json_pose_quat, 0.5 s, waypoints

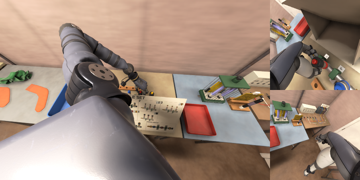R 475 -354 537, 0 0 -100, 100 0 0, 96, tips 15 -12 123, 21 106 124, 4 106 125, -13 107 122, -28 104 102. L 322 333 122, 0 0 -100, -50 87 0, 34, tips 15 -22 125, 24 -71 125, 6 -71 125, -10 -40 66, -21 -39 60. Base. Head 57 58. Camera 88 58 734, 29 44 -85, 83 -55 0
{"right": {"position": [0.475, -0.354, 0.537], "rotation": [0.000, -0.707, -0.707, 0.000], "gripper": 0.096, "thumb": [0.015, -0.012, 0.123], "index": [0.021, 0.106, 0.124], "middle": [0.004, 0.106, 0.125], "ring": [-0.013, 0.107, 0.122], "little": [-0.028, 0.104, 0.102]}, "left": {"position": [0.322, 0.333, 0.122], "rotation": [0.000, -0.258, 0.966, 0.002], "gripper": 0.034, "thumb": [0.015, -0.022, 0.125], "index": [0.024, -0.071, 0.125], "middle": [0.006, -0.071, 0.125], "ring": [-0.010, -0.040, 0.066], "little": [-0.021, -0.039, 0.060]}, "base": [0.000, 0.000, 0.000], "head": [0.987, 1.013]}

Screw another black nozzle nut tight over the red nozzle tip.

{"right": {"position": [0.476, -0.354, 0.537]}, "left": {"position": [0.322, 0.332, 0.121], "rotation": [-0.001, -0.060, 0.998, 0.001], "gripper": 0.015, "thumb": [0.016, -0.038, 0.121], "index": [0.023, -0.065, 0.124], "middle": [0.006, -0.065, 0.124], "ring": [-0.010, -0.040, 0.063], "little": [-0.021, -0.039, 0.058]}, "head": [0.979, 1.012]}
